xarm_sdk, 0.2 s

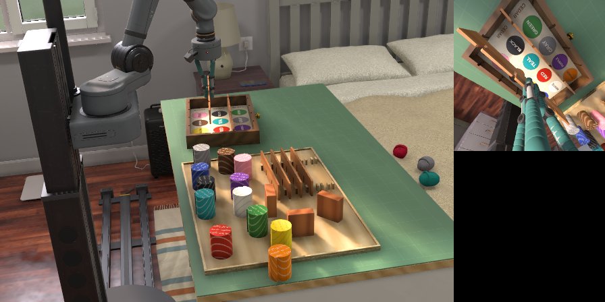R 411 260 122, 1 2 -100, 99 -14 0, 9. Base. Camera 156 -1715 861, 14 89 -44, 98 -18 -5
arm.set_servo_cartesian([410.8, 260.0, 122.1, 179.8, -1.0, 82.0])
arm.set_gripper_position(60)
base.move(0.0, 0.0, 0.0)

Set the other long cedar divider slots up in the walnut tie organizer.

arm.set_servo_cartesian([408.8, 263.0, 111.1, 179.8, -1.0, 83.5])
arm.set_gripper_position(0)
